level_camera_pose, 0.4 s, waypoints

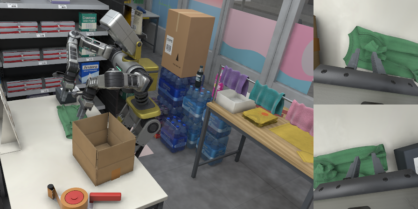R -487 850 1593, -27 95 -14, -46 0 89, 32. L -337 857 1402, -30 94 -16, -47 0 89, 32. Base. Camera 956, 5 46 89, 99 -12 0
R378713648473595486454500589032 L416714600470594484453500589032 B500500500

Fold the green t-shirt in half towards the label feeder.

R377707642488599494454500589032 L415709597488599494453500589032
